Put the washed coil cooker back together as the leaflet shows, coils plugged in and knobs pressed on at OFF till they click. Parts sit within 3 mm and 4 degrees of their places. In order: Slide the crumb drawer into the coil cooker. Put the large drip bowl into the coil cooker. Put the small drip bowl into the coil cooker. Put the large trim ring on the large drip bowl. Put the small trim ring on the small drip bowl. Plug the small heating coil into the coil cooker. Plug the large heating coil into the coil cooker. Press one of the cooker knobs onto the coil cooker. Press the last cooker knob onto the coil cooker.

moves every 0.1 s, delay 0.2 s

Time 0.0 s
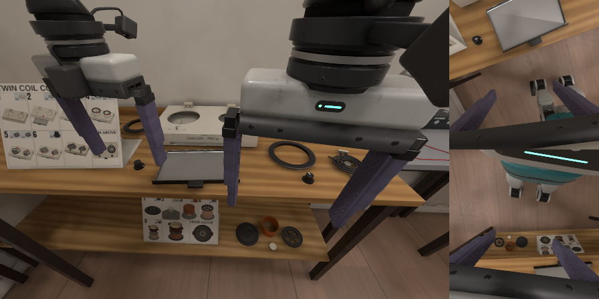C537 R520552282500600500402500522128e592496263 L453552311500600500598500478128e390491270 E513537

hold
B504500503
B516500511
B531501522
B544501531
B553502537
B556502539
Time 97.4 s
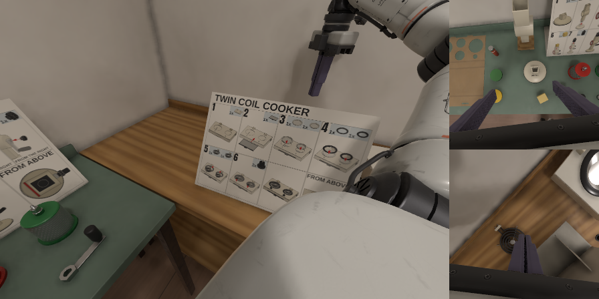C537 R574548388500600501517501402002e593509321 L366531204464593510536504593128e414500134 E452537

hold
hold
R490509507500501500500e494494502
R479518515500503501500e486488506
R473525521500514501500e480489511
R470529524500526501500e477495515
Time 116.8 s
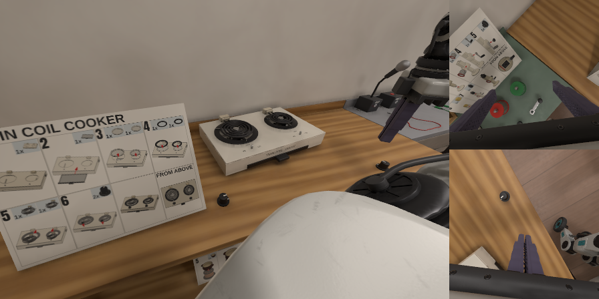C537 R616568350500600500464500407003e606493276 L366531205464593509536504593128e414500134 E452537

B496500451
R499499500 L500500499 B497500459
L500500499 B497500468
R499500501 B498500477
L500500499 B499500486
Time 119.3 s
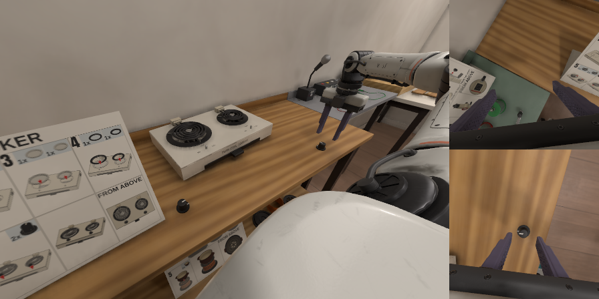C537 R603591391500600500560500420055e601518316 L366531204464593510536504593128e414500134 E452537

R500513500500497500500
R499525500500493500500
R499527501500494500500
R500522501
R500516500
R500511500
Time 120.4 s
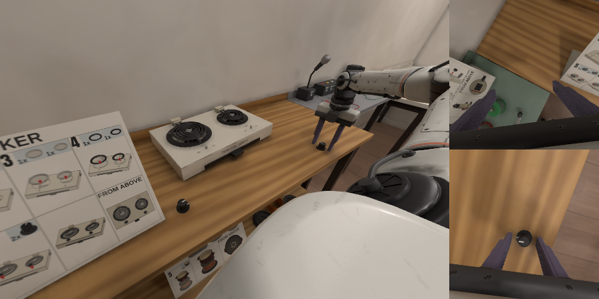C537 R603604391500600500565500424055e601522318 L366531204464593510536504593128e414500134 E452537

R500500500500500500460
hold
hold
R500500500500500500462
hold
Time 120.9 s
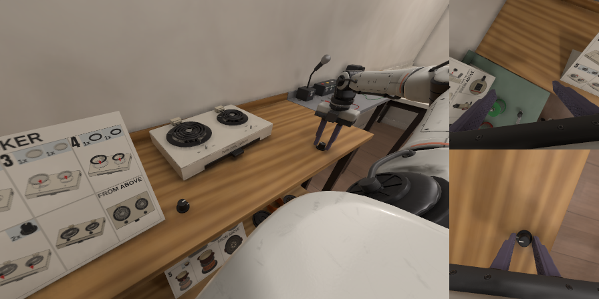C537 R603604391500600500566500424024e601522318 L366531204464593510536504593128e414500134 E452537

hold
R500499500
R500492500
R500484501
R495478504
R488477509
R476489518
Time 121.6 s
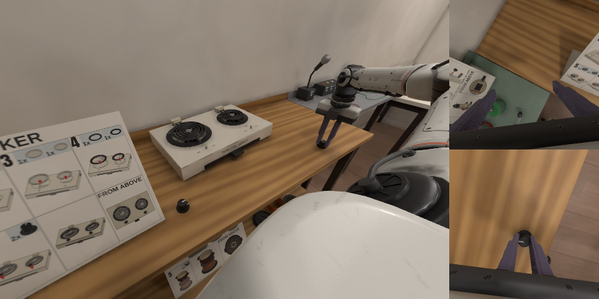C537 R603600392500600500566500424023e601520318 L366531204464593510536504593128e414500134 E452537

R466503525499500501500e484532525
R462508525e482547527
R463504523500500501500
R461493518500501501500
R458484511
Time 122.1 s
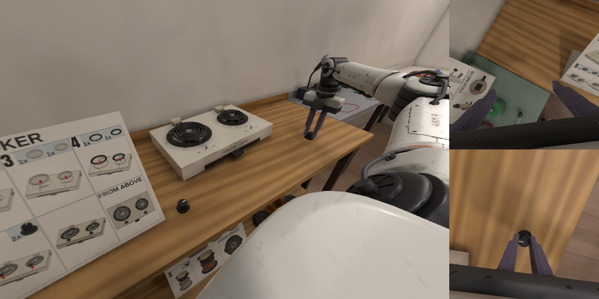C537 R587597402499600499566500425023e592538330 L366531204464593510536504593128e414500134 E452537

R455478506499501500500
R455477501
R454479498500500499500
R454481497501501499500e484495509
R454482497e487487507
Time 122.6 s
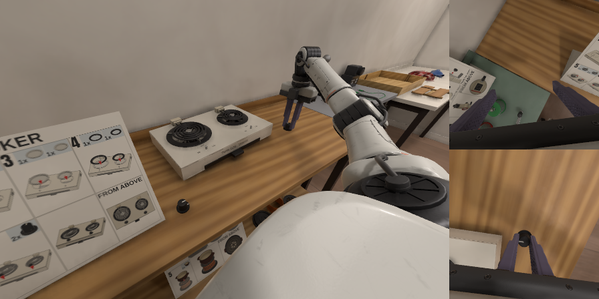C537 R563587406498600498564500423023e576546339 L366531204464593510536504593128e414500134 E452537

R454483496501501500500e487486507
R452485495e484488507
R452488495500500500500e480489508
R461494496500500500500e481494507
R473502497e488499505
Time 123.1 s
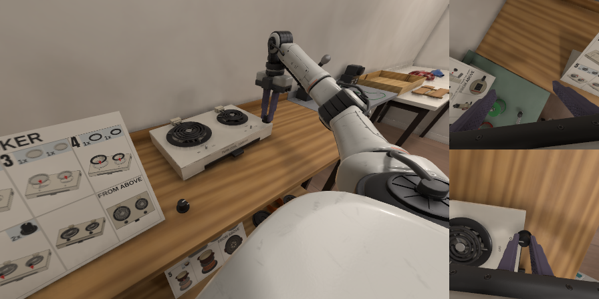C537 R537578404500600500563500422023e567540343 L366531204464593510536504593128e414500134 E452537

R486504498500500500500
R494502499
R499501500
hold
hold
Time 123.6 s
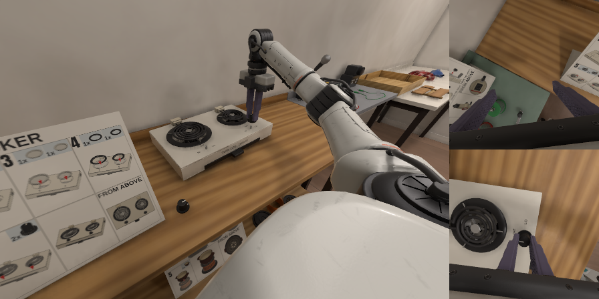C537 R527578403500600500563500422023e563540344 L366531204464593510536504593128e414500134 E452537

hold
R500507500
R500515500
R501515500
R501510500
R500507500
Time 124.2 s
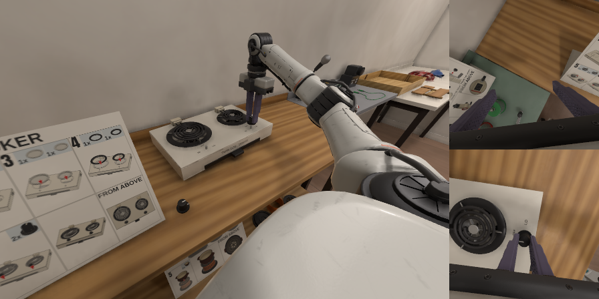C537 R527582403500600500563500422023e565541343 L366531204464593510536504593128e414500134 E452537

R500506500
R500505500
hold
hold
hold
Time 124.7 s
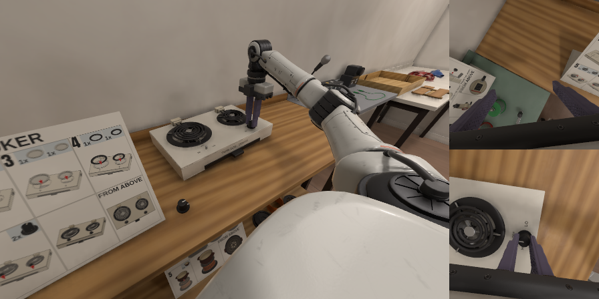C537 R527585403500600500563500422023e565542343 L366531204464593510536504593128e414500134 E452537

hold
hold
R501503500
R501507500
R501508499
R500508499
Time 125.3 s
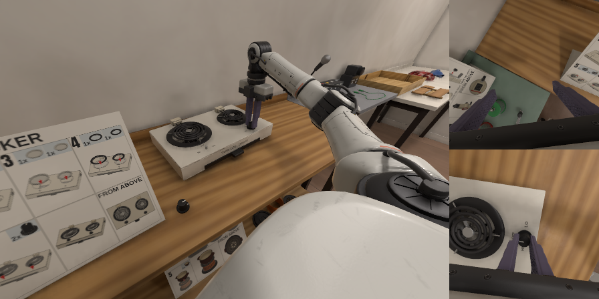C537 R527586403500600500563500422023e566543343 L366531204464593510536504593128e414500134 E452537

R500510500
R500511500
hold
R501510499
hold
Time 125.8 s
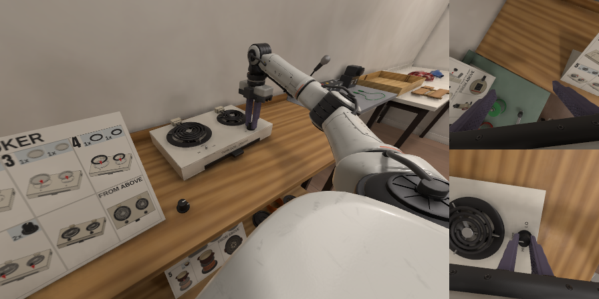C537 R527587403500600501563501422023e566543343 L366531204464593510536504593128e414500134 E452537

hold
R501505499
R501500499
R501498499
R501497499
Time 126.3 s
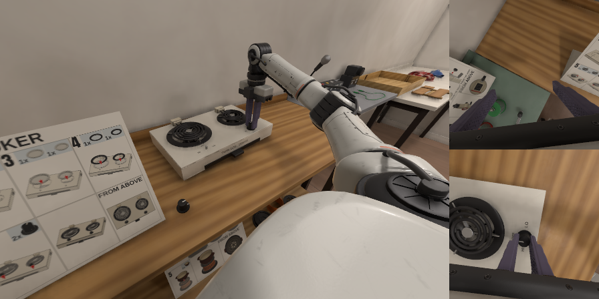C537 R527586403500600500563500422023e566543343 L366531204464593510536504593128e414500134 E452537

R501496499
hold
hold
R500499499500500500500
hold
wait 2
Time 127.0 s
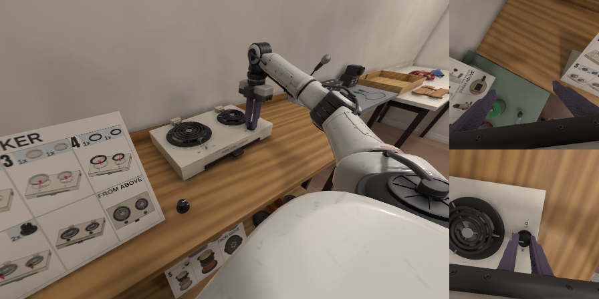C537 R527586403500600500563501422023e566543343 L366531204464593510536504593128e414500134 E452537

R500500500
hold
hold
hold
R500500500500500500522
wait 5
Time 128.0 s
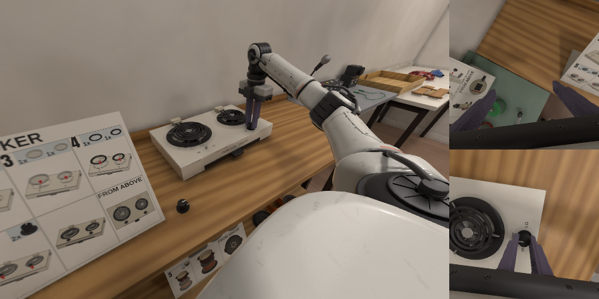C537 R527586403500600500563500422029e566543343 L366531204464593510536504593128e414500134 E452537

R500497500
R500485499
R500475496
R497477486
R492486475500498500510
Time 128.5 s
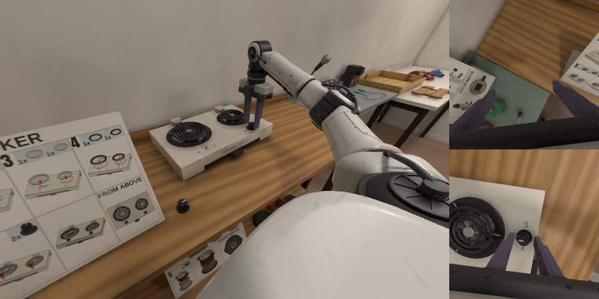C537 R527582402500600500563500422045e565541343 L366531204464593510536504593128e414500134 E452537

R489500463500492500500e523500493
R486511454499485500500
R483516450498480500500
R480515450498477500500
R478514451498474500500
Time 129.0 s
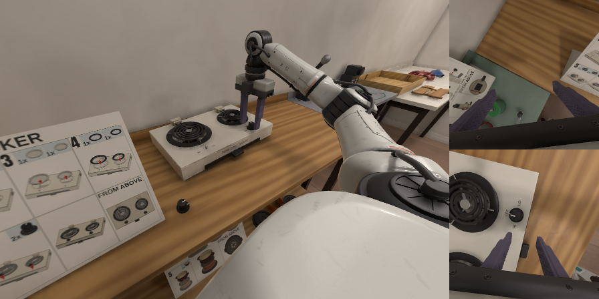C537 R522580384500600501574501433055e576542339 L366531204464593510536504593128e414500134 E452537

R475511452498472501500
R471508453499470501500
R468505454499469500500
R465502457499469500500
R464500459499469500500e472503511
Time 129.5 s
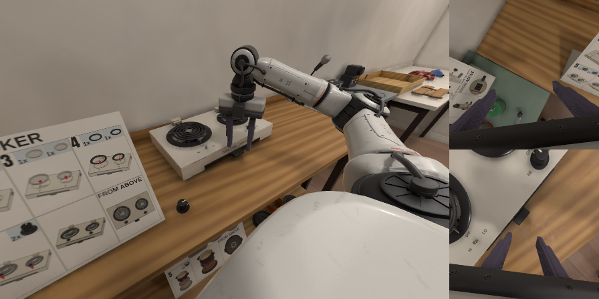C537 R508586358500600501598500479055e575544340 L366531204464593510536504593128e414500134 E452537

R463500460499470500500e469496511
R461500461499472501500e466490510
R461500462499474501500e462488509
R461501462499476500500e459487508
R461504463500480500500e457489505 Le501501500
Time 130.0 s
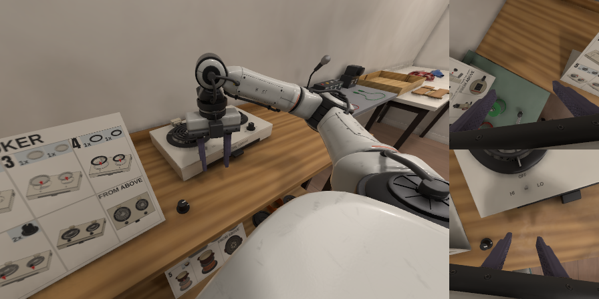C537 R488587336500600500594500534055e557542345 L366532204464593510536504593128e414501134 E452537

R463506466500484501500e459496502
R473510475e470503500
R483512486499498501500e483504499
R492508494
hold
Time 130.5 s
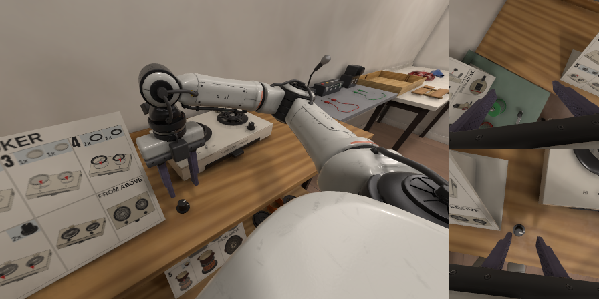C537 R470590319501600501580499559055e537539346 L366531204464593510536504593128e414500134 E452537

hold
R501502500
R501513500500501500500
R500525500500502500500
R500527500
